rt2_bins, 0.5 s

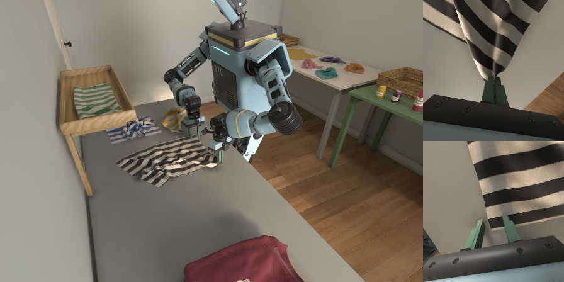R 258 -16 814, 0 1 -100, 100 1 0, 39. L 253 292 851, -1 -1 -100, -94 -34 1, 2. Base. Camera 715 1145 1611, -36 -75 -56, -90 44 0

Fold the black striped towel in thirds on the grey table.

0 130 128 127 128 128 127 195 128 128 128 128 128 128 255 128 128 128
